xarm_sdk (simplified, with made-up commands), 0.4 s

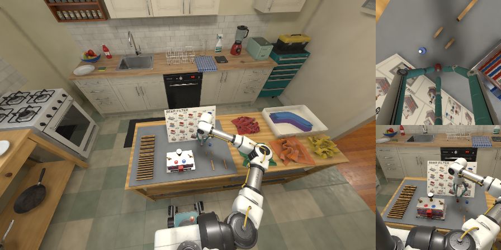R 597 -190 74, 0 0 -100, -22 98 0, 26, tips 0 -19 200, 17 10 199, -17 10 200. Base. Camera 88 -16 1001, 60 -7 -80, -11 -99 0
arm.set_servo_cartesian([596.9, -190.2, 74.1, 180.0, 0.1, -167.5])
arm.set_gripper_position(125)
arm.move_thumb(0.0, -19.3, 199.9)
arm.move_index(16.6, 9.8, 199.5)
arm.move_middle(-16.6, 9.7, 199.7)
base.move(0.0, 0.0, 0.0)

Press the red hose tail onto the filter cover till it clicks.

arm.set_servo_cartesian([597.1, -190.2, 50.9, 179.9, 0.0, -184.0])
arm.move_index(16.6, 9.5, 199.1)
arm.move_middle(-16.9, 9.8, 199.8)
base.move(0.0, -0.1, 0.0)
